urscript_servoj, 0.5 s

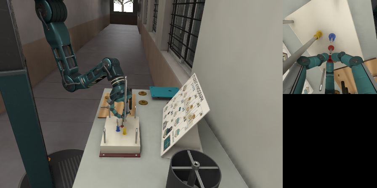R joints 55 8 120 -16 -88 -155, 285 -332 116, 7 -3 -100, -12 99 -4, 9, tips 0 -12 152, 11 6 152, -12 7 152. Torso joints 649. Base. Camera -30 -979 586, 48 76 -44, 86 -51 6
servoj([0.9537, 0.1417, 2.0880, -0.2804, -1.5358, -2.7104])
rq_move(240)
set_thumb([0.000, -0.012, 0.152])
set_index([0.011, 0.006, 0.152])
set_middle([-0.012, 0.007, 0.152])
set_torso([0.649])
set_base([0.000, 0.000, 0.0000])

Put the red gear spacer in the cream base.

servoj([0.9488, 0.1209, 2.0277, -0.2866, -1.4684, -2.6989])
rq_move(255)
set_thumb([0.000, -0.006, 0.149])
set_index([0.005, 0.003, 0.149])
set_middle([-0.004, 0.001, 0.148])
set_base([0.000, 0.000, -0.0004])
